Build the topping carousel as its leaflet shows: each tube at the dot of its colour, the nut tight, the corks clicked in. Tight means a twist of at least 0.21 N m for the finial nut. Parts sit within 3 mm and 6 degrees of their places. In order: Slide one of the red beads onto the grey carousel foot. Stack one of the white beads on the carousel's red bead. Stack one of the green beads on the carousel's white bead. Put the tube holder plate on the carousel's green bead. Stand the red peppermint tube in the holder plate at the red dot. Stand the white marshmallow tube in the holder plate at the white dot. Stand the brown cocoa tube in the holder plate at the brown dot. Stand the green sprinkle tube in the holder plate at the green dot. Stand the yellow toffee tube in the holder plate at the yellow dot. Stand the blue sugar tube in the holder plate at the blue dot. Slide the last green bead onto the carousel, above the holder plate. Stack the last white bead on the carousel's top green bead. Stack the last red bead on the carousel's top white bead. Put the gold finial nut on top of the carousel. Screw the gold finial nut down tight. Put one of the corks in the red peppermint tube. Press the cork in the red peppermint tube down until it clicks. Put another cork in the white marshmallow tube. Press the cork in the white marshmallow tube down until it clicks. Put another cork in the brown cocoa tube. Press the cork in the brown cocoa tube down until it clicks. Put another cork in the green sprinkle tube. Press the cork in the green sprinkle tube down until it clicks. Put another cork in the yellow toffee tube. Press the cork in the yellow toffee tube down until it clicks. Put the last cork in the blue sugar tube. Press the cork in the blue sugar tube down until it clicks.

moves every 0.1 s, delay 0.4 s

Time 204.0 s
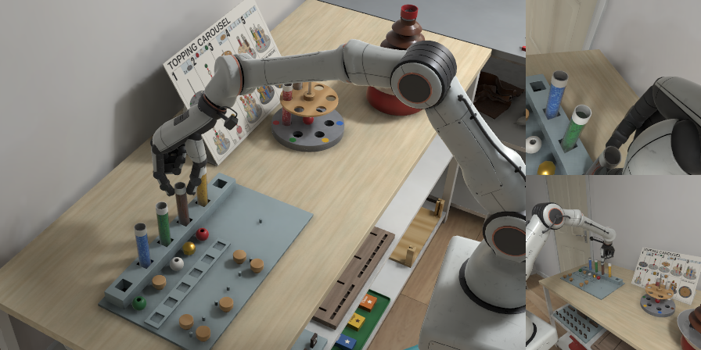C541 R455784569501598483400500493009t521546677i522589678m509562605r486557593l470556584e575693543

R502467501m500500496r500501496l500501497
R504463502499500500500i501488496m500500496r500501496l500501497
R509457506497502499500
R516453511496504498500m500500496r499501497l500501497
R523454518495505497500
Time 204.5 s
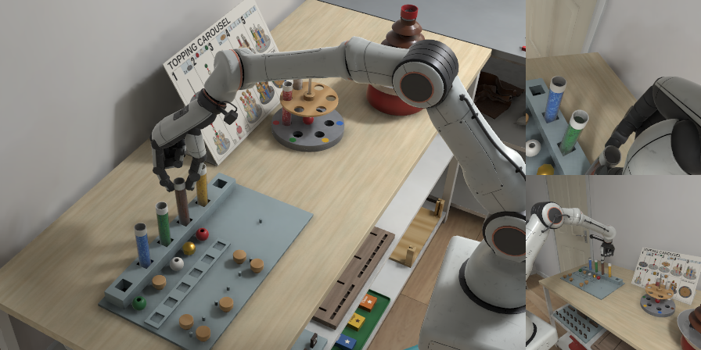C541 R455778569501599483400500493007t522546677i523588678m509562597r486557586l470557577e577691542

R529460524494506497500m500501497r499502498l500501498
R533468530495507498500
R535474535497507499500m500502498r500502499
R535483538498507499500
R535488541500507499500
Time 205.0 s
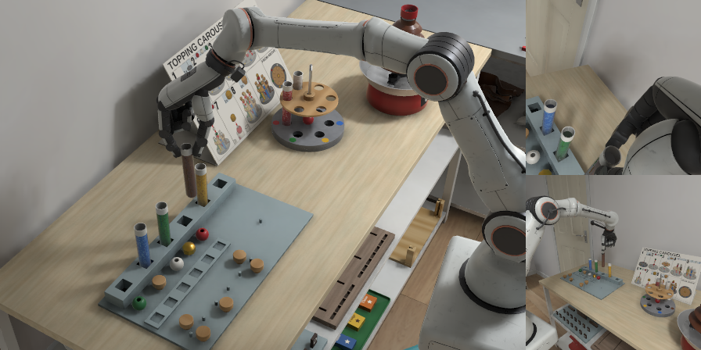C541 R463755575502597477400502499008t522546677i522587678m509562591r486558581l469559573e584686542

R534491543502506499500
R532493544503506500500
R530495544503506500500
R529495545504505499500
R527494545505505499500
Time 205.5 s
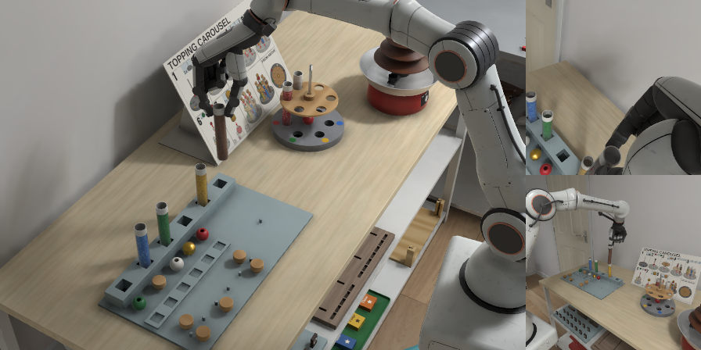C541 R481744594499596473401502513009t522546677i522587678m510564589r486560580l469559572e594682545

R526493547505505499500
R525491547505505499500
R523491547505505499500
R522490547505505498500
R521489547505505498500
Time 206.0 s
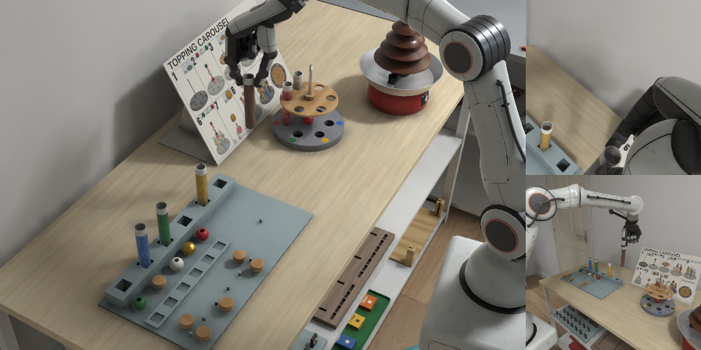C541 R496741620496598480403501524009t522546677i522587678m510564589r486560580l469559572e598683551

R521489546505506498500
R522491546504506498500
R524493547503506498500
R526497546502505499500
R529503542501505500500
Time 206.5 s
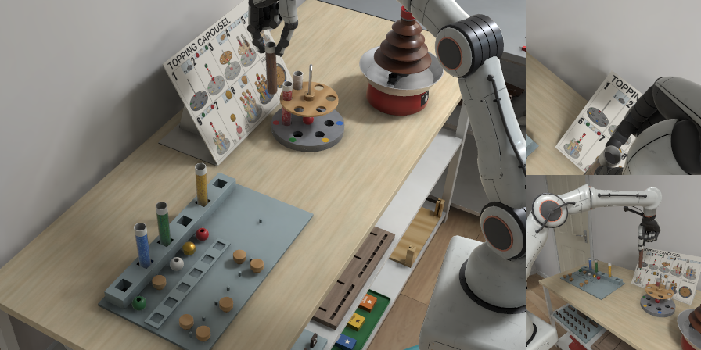C541 R508736646497599488406501533009t522546677i522587678m510564589r486560580l469559572e597690563

R532510538500506501500
R534519531498506502500
R535526525497506503500
R532534517496505503500
R526537510497503503500
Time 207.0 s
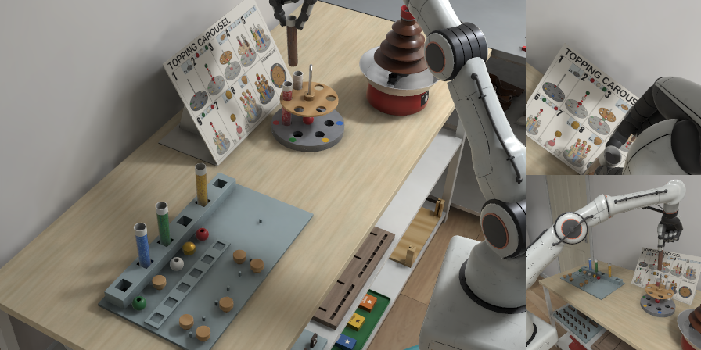C541 R522735671498600492410502543009t522546677i522587678m510564589r486560580l469559572e598704579

R516532504498502502500
R508523500
R503511498
hold
hold
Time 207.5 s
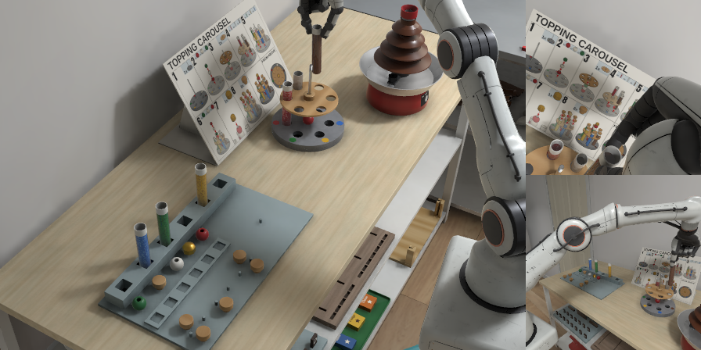C541 R538753682492599485414500550009t522546677i522587678m510564589r486560580l469559572e606704582

R500498499
hold
R500499499
R501503498500500501500
R501506498
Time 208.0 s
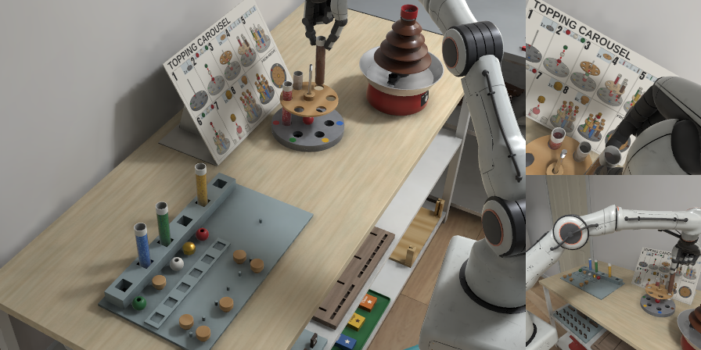C541 R539757682491599485414500551009t522546677i522587678m510564589r486560580l469559572e606703581

R501506498
R501505498501500501500
R501506499
R501508499
R500514498
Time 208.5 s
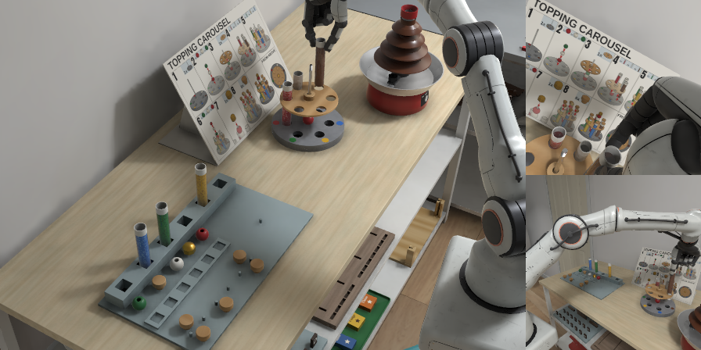C541 R539759682491598485414500551009t522546677i522587678m510564589r486560580l469559572e607702581

R501520498
R501525498
R501528498
R501527498
R501523498
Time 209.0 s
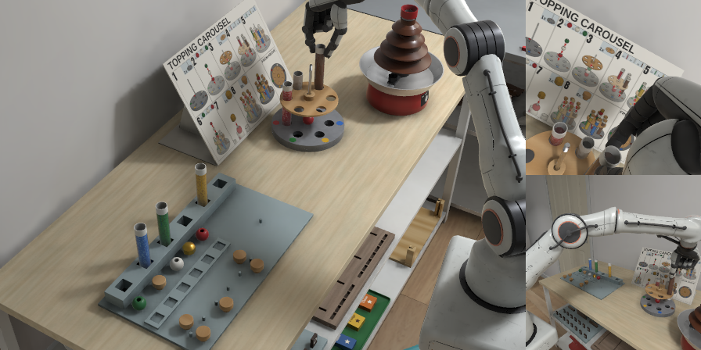C541 R539766682490598486414499551009t522546677i522587678m510564589r486560580l469559572e607702580

R501517498
R500512499
R500508499
R500507499
hold
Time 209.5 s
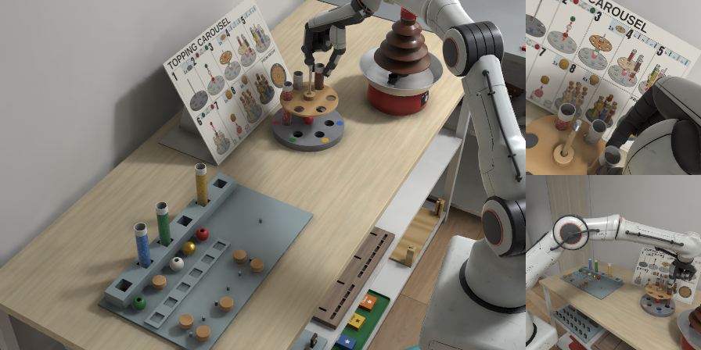C541 R539780682490598485414499551009t522546677i522587678m510564589r486560580l469559572e607703581

R501500499
Rt500513496r500501499
hold
Rt500510497i502491497
Rt500503499i501497499
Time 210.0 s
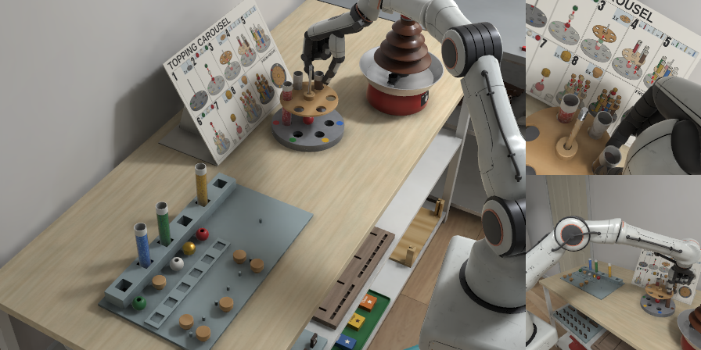C541 R539784682490598486414498551009t522546677i522587678m510564589r486560580l469559572e607704582

Rt500499500i499500500r500499500
R500498498t500498500i499501500
Rt500498500i499502500
Rt500498500i500502500
Rt500495500i500505500m500499502r500499502l500499502
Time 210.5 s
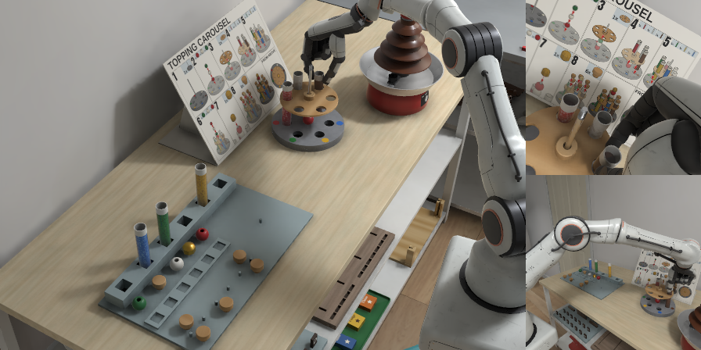C541 R539784682490598486414498551010t522545676i522588678m510564589r486561579l469559572e607704582

Rt500494500i500505500m500500503
Rm499498509r500498508l501497507
Rm499499506l501498505
R500498497m500499509l502497505
Rm500500508r500500503l501498504
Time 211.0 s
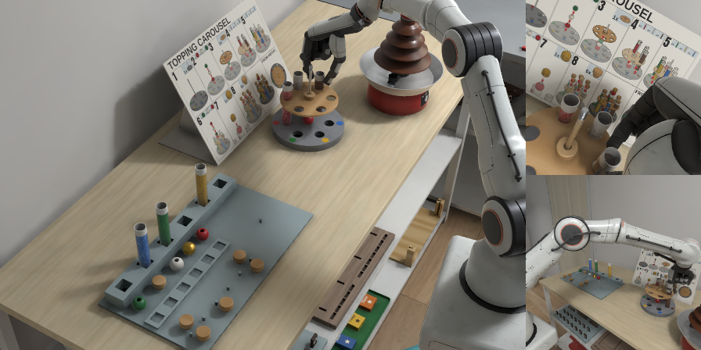C541 R539784682490598486414499551019t521539677i522594678m510564591r486559581l468558574e607704582

Rm500500507r500500503
Rr500500503l500500502
Rm500500502r500500503l500501502
R501493498r500500503
R500481498l500501502
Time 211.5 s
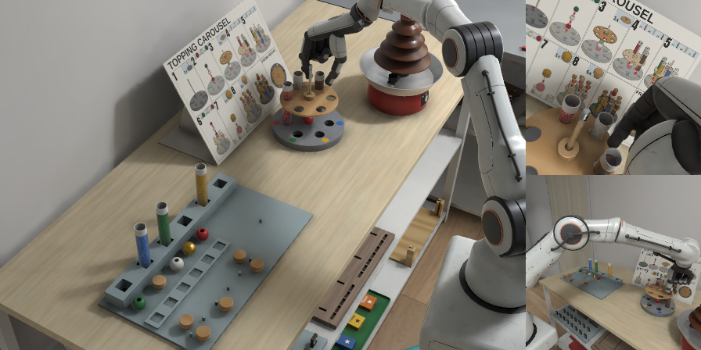C541 R539784681490598486414498551021t521537677i522596678m509562604r486558590l470554582e607703581

R497469494500499500500
R493463488500498500500
R487462479500496499500
R481465471500494498500
R476471464500493497500
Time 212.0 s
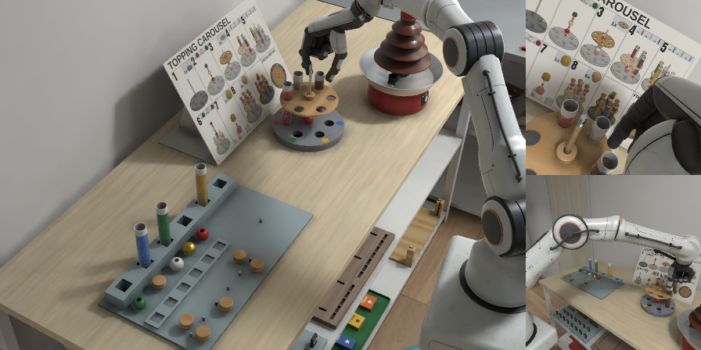C541 R539777681490598486414498550020t521537677i522596678m509562605r486558594l469555584e607702580

R474477460500493497500
R471481458500492497500
R471485458500491497500
R469489456500491497500
R470492457500492497500
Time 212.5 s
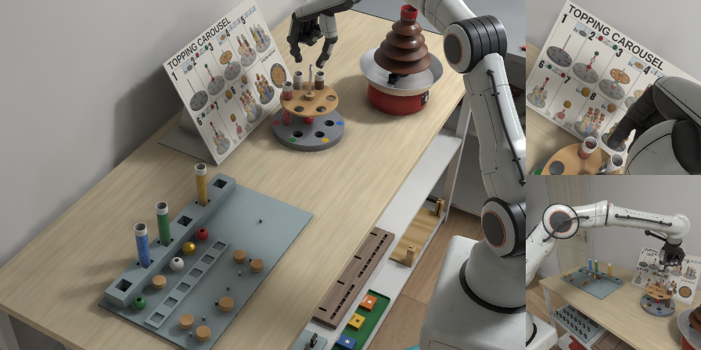C541 R528761665495599486409501541021t521537677i522596678m509562605r486558594l469556585e604693570

R469494456500491497500
R470495457500491497500
R469496456500491498500
R469497456501492498500
R470498456501492499500
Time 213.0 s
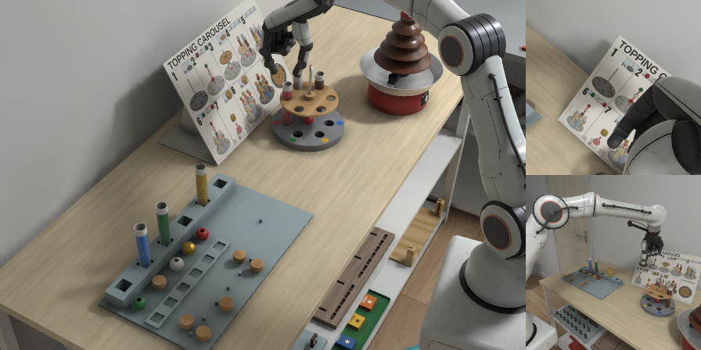C541 R512755642503599487404506526021t521537677i522596678m509562605r486558594l469556585e598688560

R470498456501491499500
R470498456501491500500
R470499456501491501500
R472499457501492502500
R471500457501492502500
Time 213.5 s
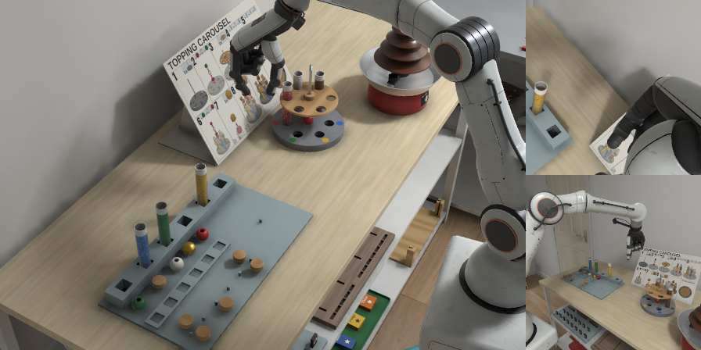C541 R495754619509599490401510511021t521537677i522596678m509562605r486558594l469556585e593686552

R470500456501492503500
R471502457501492503500
R472502458501492503500
R472504457501492504500
R471506457501492504500
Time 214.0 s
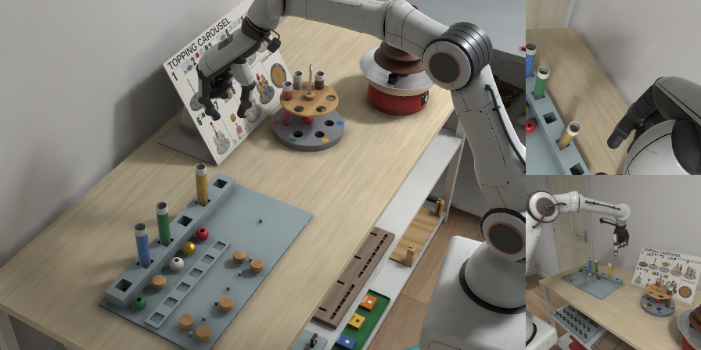C541 R478755595508599494400508495021t521537677i522596678m509562605r486558594l469556585e588685544

R472507458501492504500
R472510458501492504500
R473514458501492504500
R475519462501493503500
R479523470500494502500
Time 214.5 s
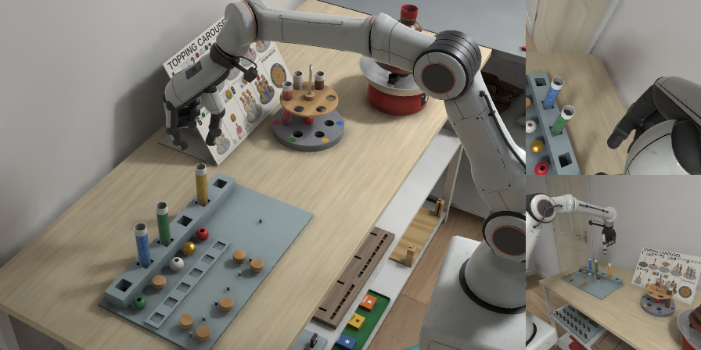C541 R462758572504600498402504480021t521537677i522596678m509562605r486558594l469556585e582686539

R486524479500496502500
R493522489500498502500
R498514496
R500506500
hold
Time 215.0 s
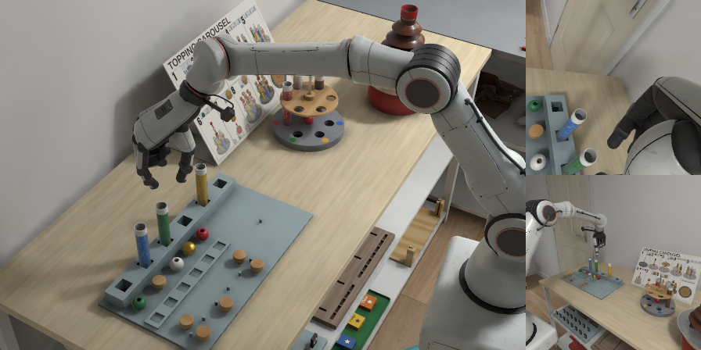C541 R449769554501600501405501468021t521537677i522596678m509562605r486558594l469556585e574690535

hold
hold
hold
R502499501
R502499502
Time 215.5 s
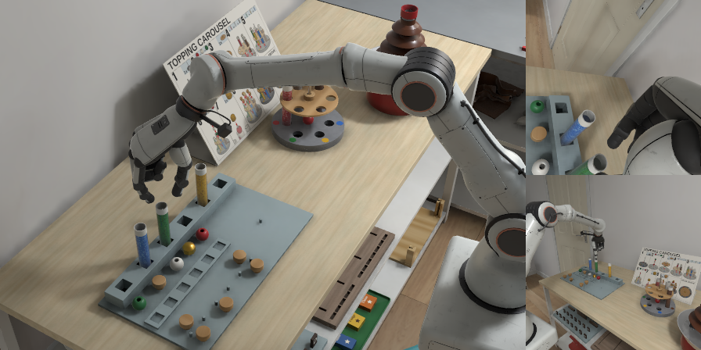C541 R448773552500600500406500467021t521537677i522596678m509562605r486558594l469556585e573691535

hold
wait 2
R498507500
R495515499
R495520499
R497518499
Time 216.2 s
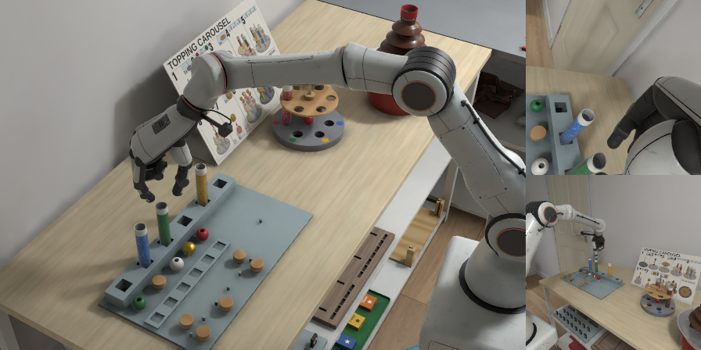C541 R448773553500600500406500467021t521537677i522596678m509562605r486558594l469556585e573691535

R500515499
R501512500
R501506500
hold
hold
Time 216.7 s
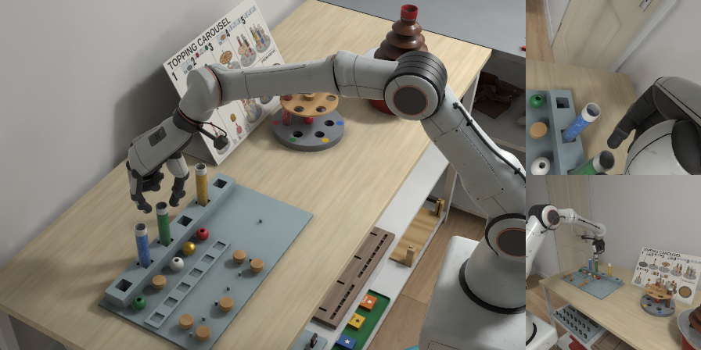C541 R445783553500600500406500467021t521537677i522596678m509562605r486558594l469556585e570694536

hold
Rt500503500i500497500
Rt500508500i500492500
Rt500501500i500499500
Rt500505499i500494499m500500498r500500498l501500499
Rt500503500i500495500m499500500r499500500l501500500
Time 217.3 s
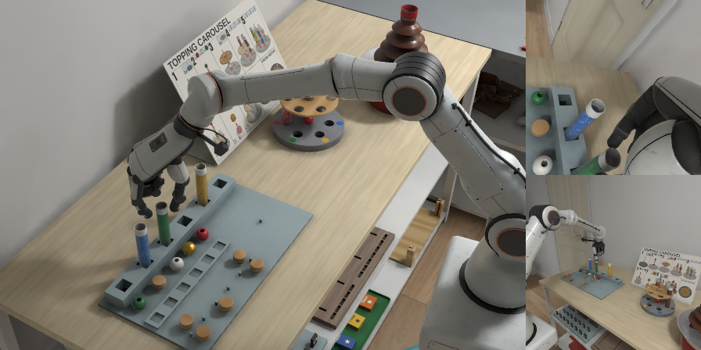C541 R445784552500600500406500467020t521538677i522595678m509562605r486558594l469556585e569694536

Ri500496500
Rt500499500i499500500m500500501
Rt500503499i500496499m500500499r500500499l500500499
Rt500508497i501491497m500500495r500500496l500500496
Rt501511497i502489497l501500496
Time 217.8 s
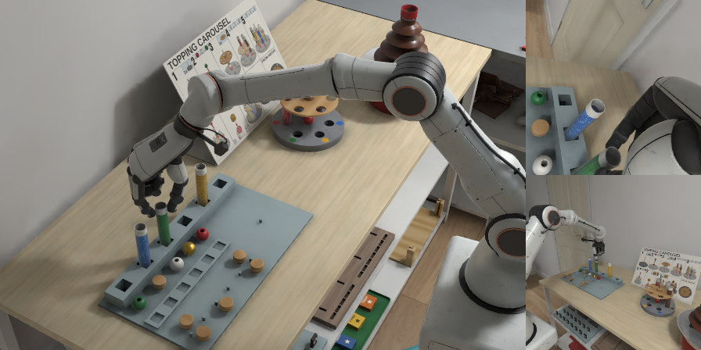C541 R445784552500600500406500467010t522544677i522588678m509562605r486557593l470556585e570694536

R501497501m500500495r500500496l501501496
R501488501t501511497i501490497m500500496r500500496l501501496
R501478500i501490497m500500496r500501496
R502469501m500500496r500501496l501501497
R504466504499500500500m500500496r500501496l500501497
R511462511498501500500m500500496r500501496l500501497
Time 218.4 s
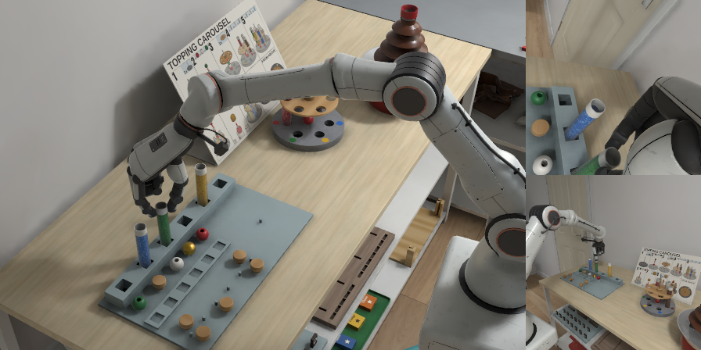C541 R445784553500600500406500467008t521544676i522586678m509562599r486557588l470556580e570694536

R518460518497502499500m500500496r500501496l500501497
R523460525496503499500m500501496r500501497
R527465529496504499500r499502498l500501498
R530470535497504500500
R532474537497504499500
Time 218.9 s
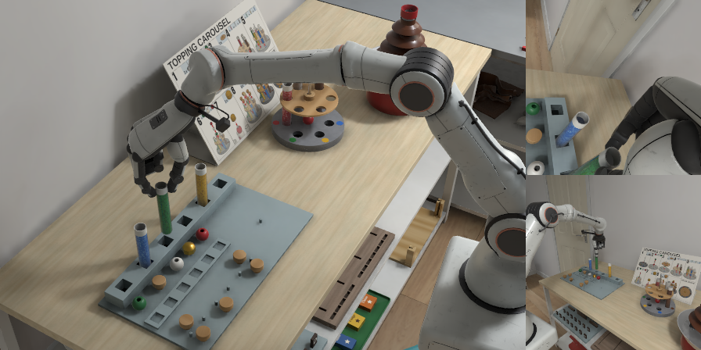C541 R448766556499600499405499468008t521545676i522586678m509562593r486558582l469558574e575690536

R532480539498504499500
R531484540499504499500
R532488542500504498500
R532492542501504498500
R533495543501504499500
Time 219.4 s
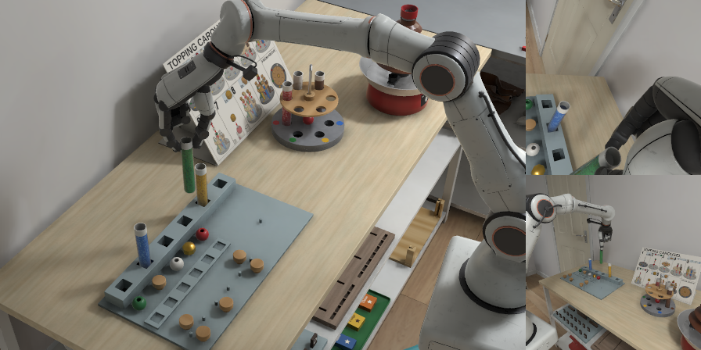C541 R463750572499600493403497475009t521545676i522586678m509563590r485560580l469559572e586685540

R533498543501503499500
R532501543501503499500
R531503543502504498500
R531505543502504498500
R531506542502504499500
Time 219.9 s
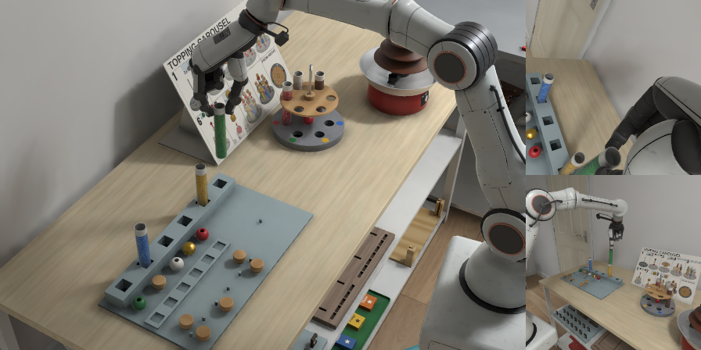C541 R480745595499600493402498483009t521545676i522586678m509563590r485560580l469559572e593683545

R532508542501504499500
R531508541501504499500
R531508542502504499500
R531508542502504500500
R531507542502504500500
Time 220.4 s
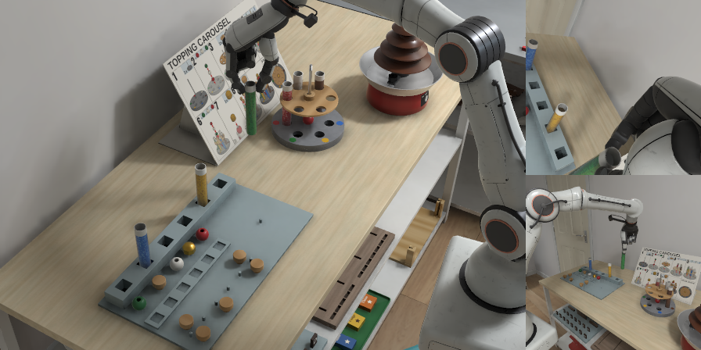C541 R497748619500600496401499490009t521545676i522586678m509563590r485560580l469559572e597684552

R530507540502503499500t502511498m500501499r500501499
R529508539502503499500
R526508535502503500500
R520508525
R513507515501502500500
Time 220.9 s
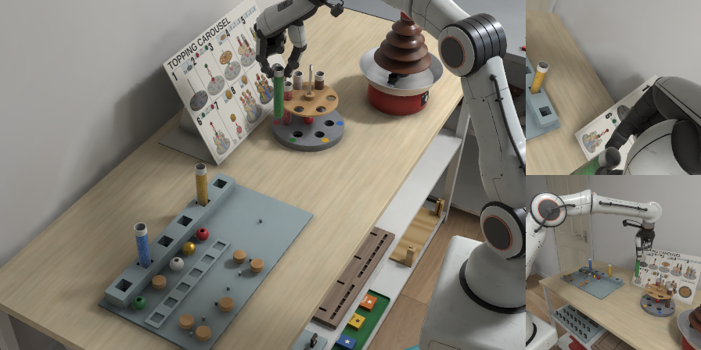C541 R514752642500600498400500497009t521545676i522586678m509563590r485560580l469559572e600689562

R505504506
hold
hold
hold
hold
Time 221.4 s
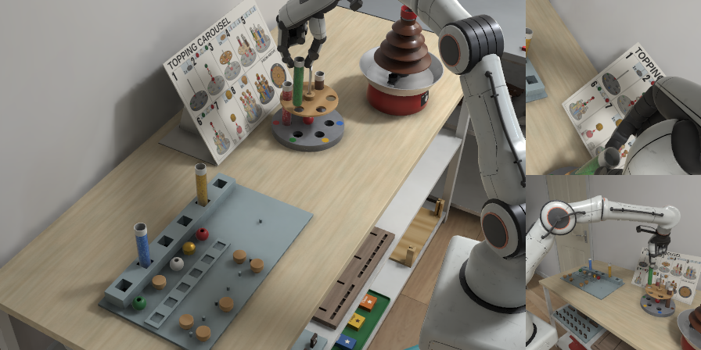C541 R524757657500600499400500501009t522545676i522586678m509564589r486561579l469559572e601693569

hold
R501499497
hold
hold
hold
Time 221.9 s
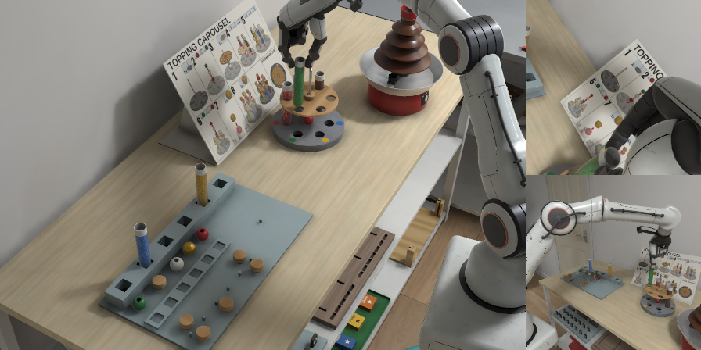C541 R524757657500600500400500501009t522545676i522586678m509564589r486561579l469559572e601693569

R500501499500500499500
R500504499499500499500
R501506499499500499500
R501506499
R501506499
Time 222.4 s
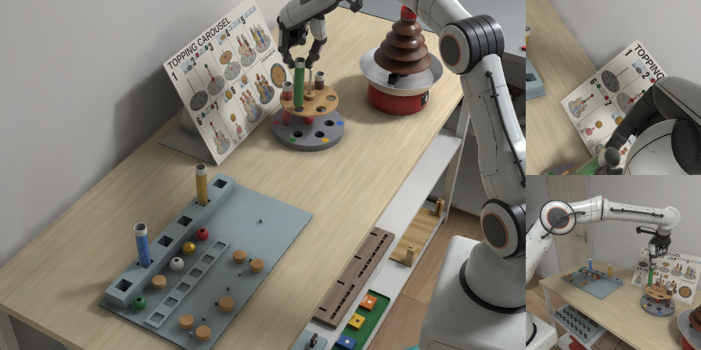C541 R524757657500600500400500501009t522545676i522586678m509564589r486561579l469559572e601693569

R501509499
R501515499
R500520499
R501525498
R501527498
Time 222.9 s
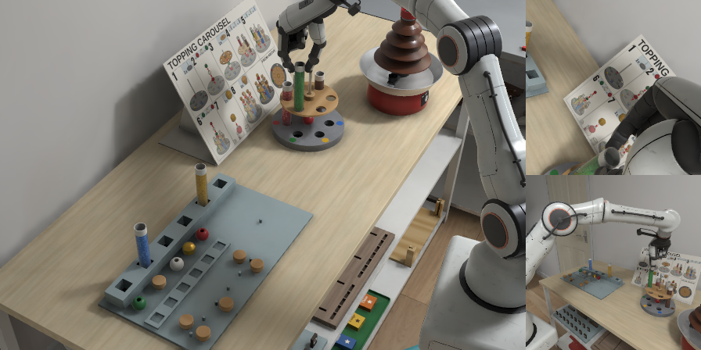C541 R524761657502600499400502501009t522545676i522586678m509564589r486561579l469559572e601694570

R501527499
R500524499
R501517499
R501511498
R501507499
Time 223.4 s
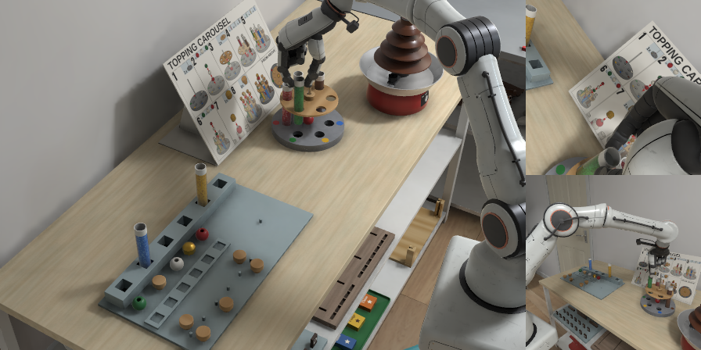C541 R524775657502600499400502501009t522545676i522586678m509564589r486561579l469559572e600695571

R501507499
hold
R500500499
hold
hold
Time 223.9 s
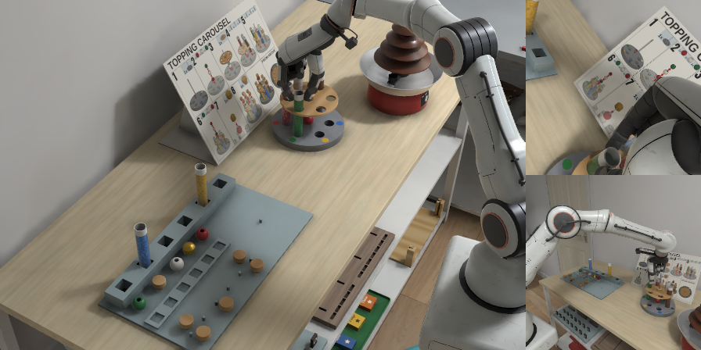C541 R524783657502600499400502502009t522545676i522586678m509564589r486561579l469559572e600696572

Rt501509498i501493498
R501498498t500503499i500498499
Rt500499500i500501500
R501498499t500498500i500501500
Rt500498500i500501500
Rt500498500i499502500
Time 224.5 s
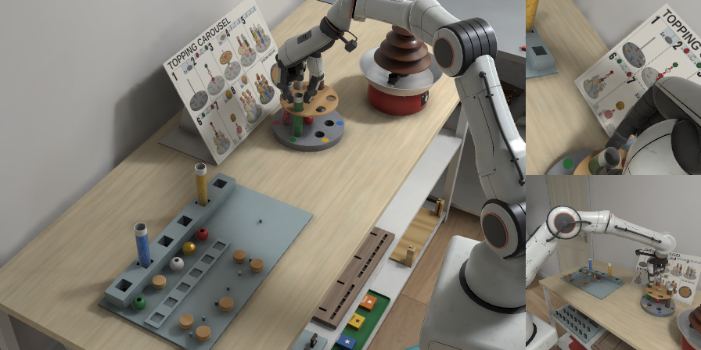C541 R524784657502600499400502502010t522545676i522587678m509564589r486561579l469559572e600696572

Rt500495500i499506500m500499502r500499502l500499502
Ri500506500m500500503
Rm500498509r500497509l500499506
R500497499i500502500m500499506r500498506l502496506
R500490498m500499509l502498507
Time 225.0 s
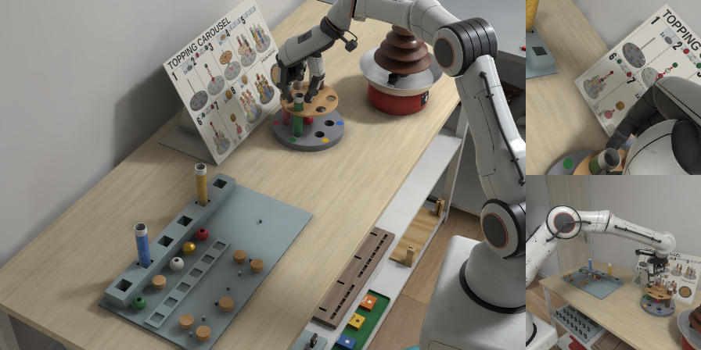C541 R524784657501600499400501502016t521540676i521591678m509564589r486560580l469559572e600696572

R498484495m499500508r500500503l501499506
R491481487498501500500m499500507
R483482477496502500500r500500503
R476483467495502501500r500500503l501500501
R471485461495502501500m500500501r500500503
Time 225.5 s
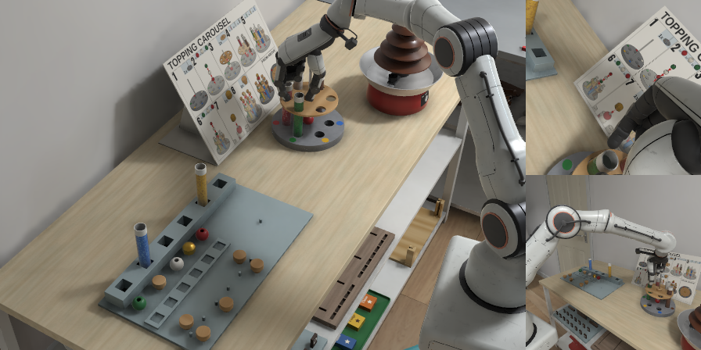C541 R523780656501600499400501502020t521537676i522596678m509562602r486558588l470556582e600695571

R469489459494503501500r500500503
R467491458493503501500
R468494459494503501500
R467495459494503501500
R468496458494502501500
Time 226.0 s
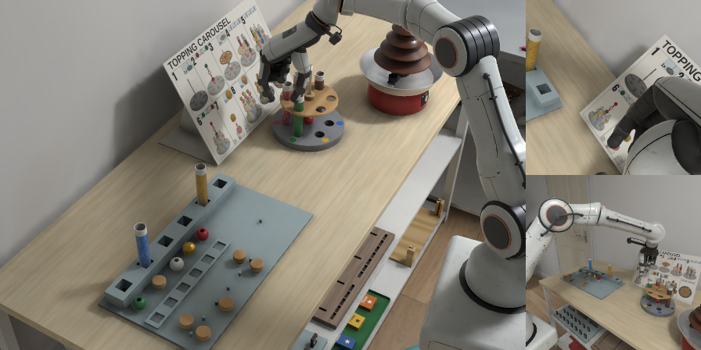C541 R510772638500599490400501506020t521537676i522596678m509561605r486557593l470555584e597690563

R467496458494502502500
R467498457493503502500
R468499458493503502500
R467499458494503502500
R468500459494503502500
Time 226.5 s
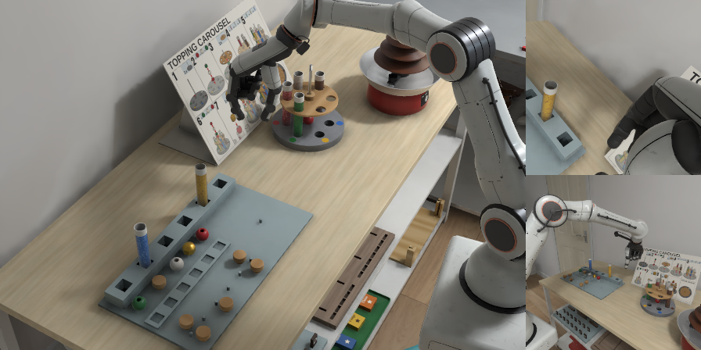C541 R491770615498598478401500511020t521537676i522596678m509561605r486557594l470555584e592688555

R469502461494503501500
R473504466495503501500
R480505474496502502500
R490506485
R497504494499501501500
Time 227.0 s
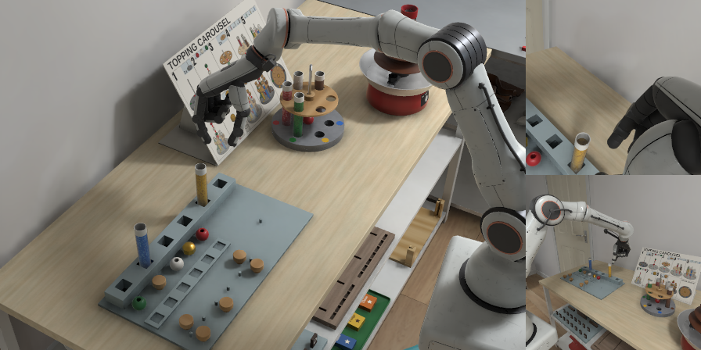C541 R473771593495594467401501516020t521537676i522596678m509561605r486557594l470555584e587688549

hold
hold
R501499501
R500501501
R498508503
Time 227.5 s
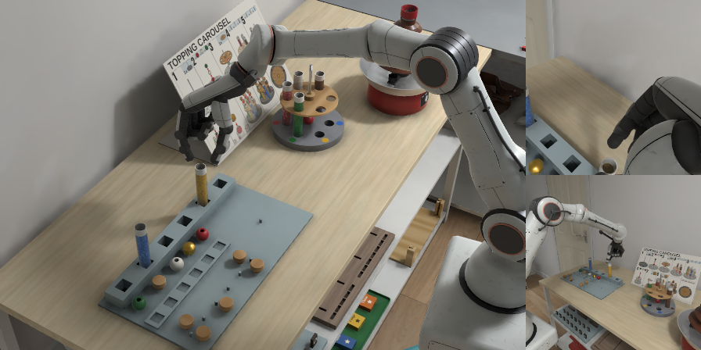C541 R467773584494593463402500518020t521537676i522596678m509561605r486557594l470555584e584688547

R496516504
R496519503
R498518502
R500515501
R501513500
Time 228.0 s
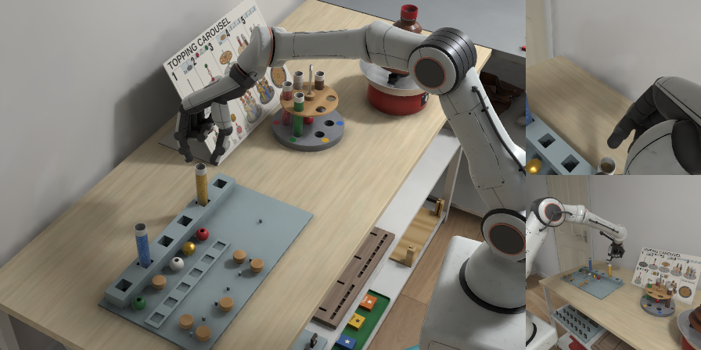C541 R466777586493593463402500518020t521537676i522596678m509561605r486557594l470555584e582690549

R501507500
hold
hold
hold
hold
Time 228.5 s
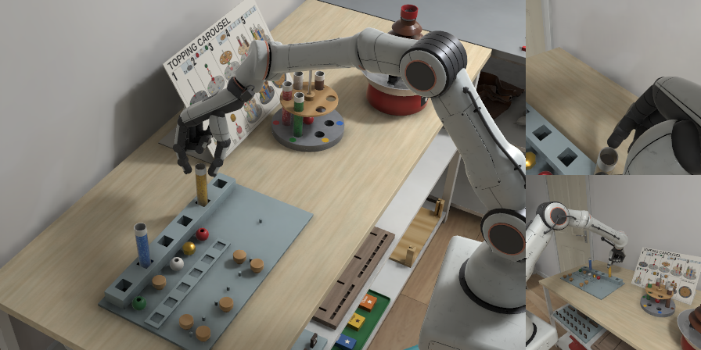C541 R465785586493593463402500518020t521537676i522596678m509561605r486557594l470555584e580692551

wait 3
Rt500503500i500497500
Rt500508500i501492500
Rt500501500i500498500
Rt500504499i500496499m499500499r500500499l500500499
Rt500501500i500498500m499500500r500499500l500500501
Rt500503500i500497500l500500501
Rt500502501i501497501r500500501
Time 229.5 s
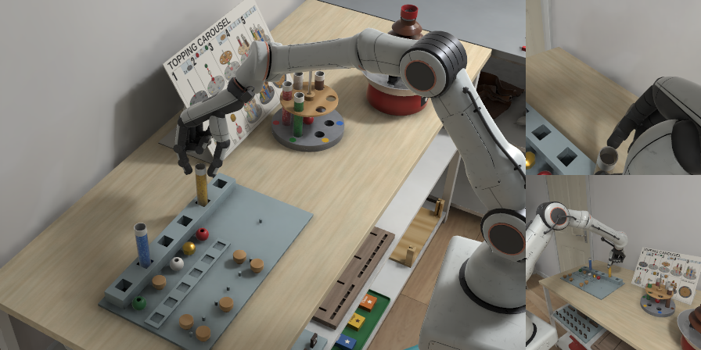C541 R465785587493593463402500518013t521542676i522591678m509561605r486557594l470555584e580692551

Rt499503500i500496500
Rt500501500i500499500
Rt500505498i499495498m501500498r500500498l500500498
Rt501510497i500490497m501500495r500500496l501500496
Rt501512497i501489497r500500496l501501496
